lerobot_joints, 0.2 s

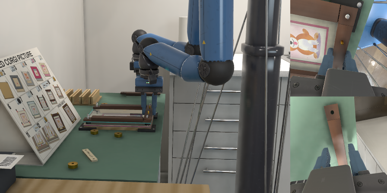R joints 40 -6 107 0 -102 -40, 325 -421 43, 0 0 -100, 0 -100 0, 42. L joints -51 -12 113 0 -101 -40, 258 1 44, 0 0 -100, -100 0 0, 25. Torso joints 739. Base. Camera 176 1348 418, 7 -97 -23, -100 -7 0
{"right_j1.pos": 40.0, "right_j2.pos": -5.6, "right_j3.pos": 107.1, "right_j4.pos": -0.2, "right_j5.pos": -101.6, "right_j6.pos": -39.9, "right_grip.pos": 44, "left_j1.pos": -50.5, "left_j2.pos": -12.0, "left_j3.pos": 113.4, "left_j4.pos": -0.1, "left_j5.pos": -101.5, "left_j6.pos": -39.6, "left_grip.pos": 26, "t1.pos": 739.4, "forward.pos": 0.0, "left.pos": 0.0, "turn_left.pos": 0.0}

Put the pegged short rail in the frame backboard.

{"right_j1.pos": 40.1, "right_j2.pos": -5.6, "right_j3.pos": 104.6, "right_j4.pos": -0.1, "right_j5.pos": -99.0, "right_j6.pos": -40.1, "right_grip.pos": 44, "left_j1.pos": -50.6, "left_j2.pos": -12.1, "left_j3.pos": 113.4, "left_j4.pos": 0.0, "left_j5.pos": -101.5, "left_j6.pos": -39.5, "left_grip.pos": 38, "t1.pos": 739.4, "forward.pos": -0.2, "left.pos": 0.0, "turn_left.pos": 0.0}
